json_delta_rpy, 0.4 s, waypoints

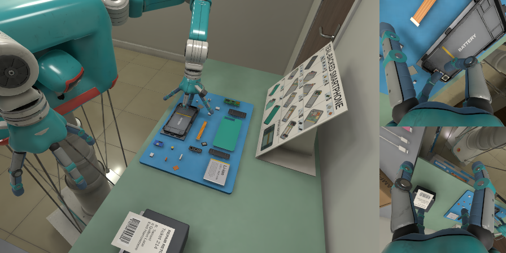R 355 -150 223, 0 0 -100, 0 100 0, 126, tips 0 -73 123, 72 0 123, 0 72 123, -72 0 123. L 326 326 40, 2 -17 -99, 28 -95 17, 13, tips 0 13 111, 94 0 110, 0 -14 111, -93 0 111. Camera 692 -221 592, -38 60 -70, 81 59 6

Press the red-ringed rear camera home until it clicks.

{"right": {"position": {"x": 1.1, "y": -0.3, "z": -0.4}, "rotation": {"roll": 0.0, "pitch": 0.0, "yaw": -0.7}}, "left": {"position": {"x": 4.0, "y": -14.5, "z": -5.5}, "rotation": {"roll": -8.6, "pitch": -1.3, "yaw": -0.2}, "grip": 0.11, "thumb": {"thumb_x": 0.0, "thumb_y": -0.3, "thumb_z": 0.0}, "index": {"index_x": 1.8, "index_y": 0.0, "index_z": -1.8}, "middle": {"middle_x": 0.0, "middle_y": 0.4, "middle_z": 0.0}, "ring": {"ring_x": -2.0, "ring_y": 0.0, "ring_z": -1.6}}}
